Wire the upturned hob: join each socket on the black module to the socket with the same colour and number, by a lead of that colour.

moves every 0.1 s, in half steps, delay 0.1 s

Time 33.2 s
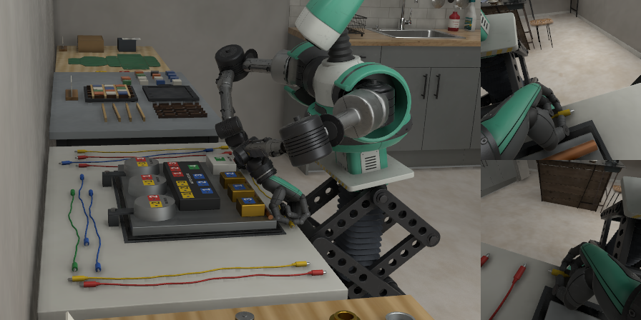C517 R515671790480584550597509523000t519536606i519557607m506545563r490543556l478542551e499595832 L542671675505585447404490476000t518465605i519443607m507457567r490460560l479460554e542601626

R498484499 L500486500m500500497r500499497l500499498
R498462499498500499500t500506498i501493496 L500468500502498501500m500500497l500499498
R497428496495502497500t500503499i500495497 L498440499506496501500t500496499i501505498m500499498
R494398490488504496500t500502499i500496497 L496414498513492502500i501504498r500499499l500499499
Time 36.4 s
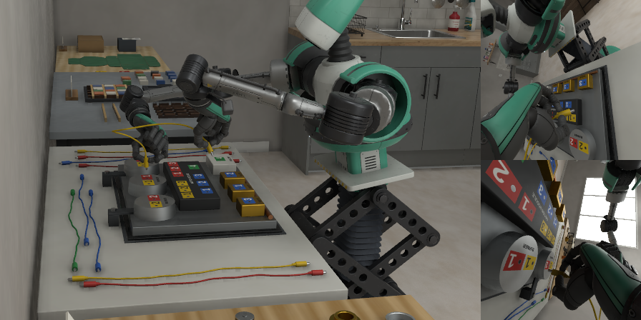C517 R448641699480561424596496471001t519535607i519557607m506545563r490543556l478542551e489606801 L488615650475594523434500425001t519465606i519444608m507456564r490457557l478458551e560586615

hold
hold
hold
R502506501496500500500
R506514501491500500500
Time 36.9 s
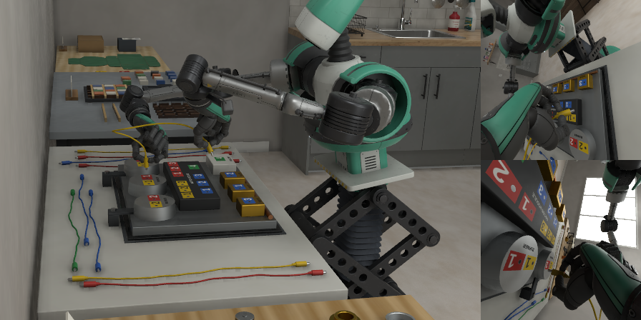C517 R448641699480561423596496471001t519535607i519557607m506545564r490543557l478542551e489607802 L488615650475594523434500425001t519465606i519444608m507456564r490457557l478458551e560586615

R508524502489500499500e511538510
R508532502489500499500e512540508
R505532503492500498500
R502524501
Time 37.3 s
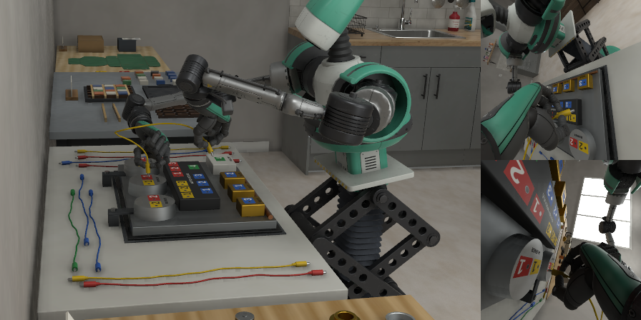C517 R450647699480555419596493472001t519535607i519557607m506545564r490543557l478542551e491613803 L488615650475594523434500425001t519465606i519444608m507456564r490457557l478458551e560586615

R500520500
R500516500
R500510500
R500508500
